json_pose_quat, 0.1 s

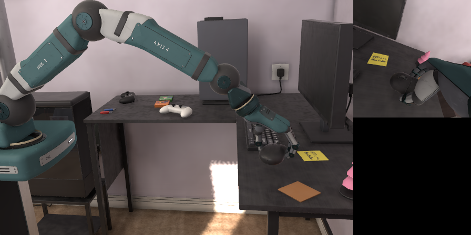R 776 24 822, 9 26 -96, 93 -35 -1, 53, tips 15 11 124, 21 78 125, 4 80 125. Camera 667 -804 1175, -17 94 -30, 99 16 -5
{"arm": {"position": [0.776, 0.024, 0.822], "rotation": [0.084, -0.815, -0.562, -0.112], "gripper": 0.053, "thumb": [0.015, 0.011, 0.124], "index": [0.021, 0.078, 0.125], "middle": [0.004, 0.080, 0.125]}}

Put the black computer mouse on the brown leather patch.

{"arm": {"position": [0.800, -0.018, 0.822], "rotation": [0.049, -0.819, -0.555, -0.136], "gripper": 0.038, "thumb": [0.016, 0.024, 0.123], "index": [0.020, 0.070, 0.124], "middle": [0.004, 0.075, 0.124]}}
